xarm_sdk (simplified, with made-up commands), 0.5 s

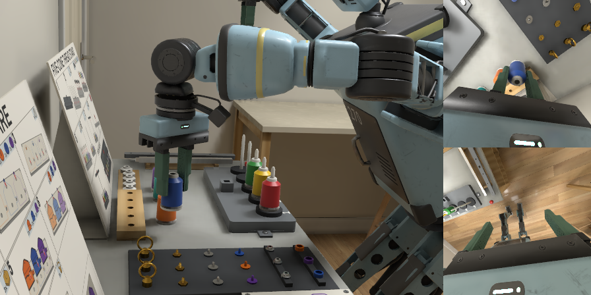R 406 -148 335, 0 0 -100, 0 -100 0, 110. L 579 445 93, 0 0 -100, 75 66 0, 33. Base. Camera 573 1288 383, -8 -96 -25, -100 7 7
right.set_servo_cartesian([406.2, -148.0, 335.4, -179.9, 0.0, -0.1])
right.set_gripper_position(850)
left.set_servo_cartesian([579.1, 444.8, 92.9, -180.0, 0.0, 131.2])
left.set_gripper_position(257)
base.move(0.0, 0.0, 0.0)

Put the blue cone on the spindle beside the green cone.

right.set_servo_cartesian([406.0, -148.1, 336.0, -179.9, 0.0, -0.1])
left.set_servo_cartesian([521.6, 354.6, 138.6, -179.8, -0.2, 131.1])
left.set_gripper_position(180)
base.move(0.0, -0.2, 0.0)
